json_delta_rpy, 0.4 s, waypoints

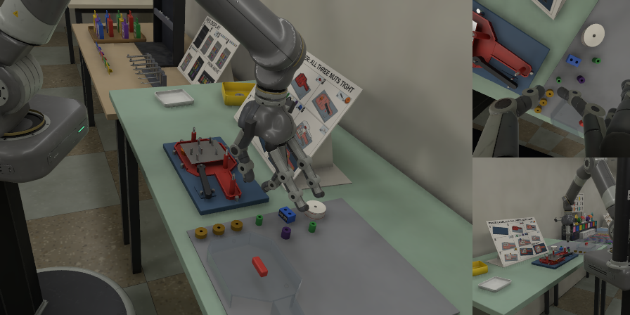R 609 -29 970, -1 0 -100, 86 -52 -1, 22, tips 0 -24 176, 30 124 157, 0 22 178, -30 123 158. Base. Camera 608 -770 1450, -6 86 -51, 99 12 9

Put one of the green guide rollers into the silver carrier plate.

{"arm": {"position": {"x": 14.6, "y": -18.4, "z": -42.3}, "rotation": {"roll": -0.2, "pitch": -0.4, "yaw": -2.6}, "grip": 0.14, "thumb": {"thumb_x": 0.0, "thumb_y": 0.0, "thumb_z": 0.4}, "index": {"index_x": 0.0, "index_y": -0.4, "index_z": 0.4}, "middle": {"middle_x": 0.0, "middle_y": -0.4, "middle_z": 0.1}, "ring": {"ring_x": 0.0, "ring_y": 1.5, "ring_z": -1.2}}}
